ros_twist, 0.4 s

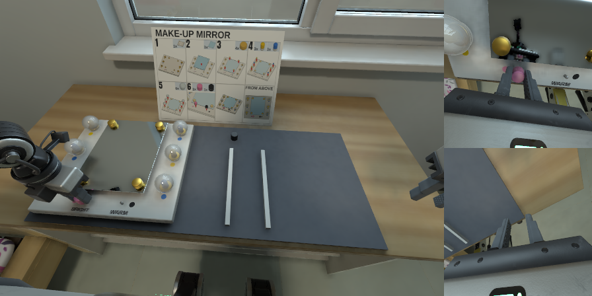R 301 -384 156, 0 0 -100, -30 -95 0, 30. L 284 375 56, 0 0 -100, -11 -99 0, 23. Base. Head 5 52. Camera 115 6 508, 61 5 -79, 8 -100 0

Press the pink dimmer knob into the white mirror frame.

right_twist: {linear: {x: 0.000, y: 0.000, z: 0.000}, angular: {x: 0.00, y: 0.00, z: 0.00}}
right_gripper: {position: 0.030}
left_twist: {linear: {x: 0.000, y: 0.000, z: -0.022}, angular: {x: 0.00, y: 0.00, z: 0.00}}
left_gripper: {position: 0.000}
cmd_vel: {linear: {x: 0.000, y: 0.000}, angular: {z: 0.000}}
head: {pan: 0.00, tilt: 0.00}
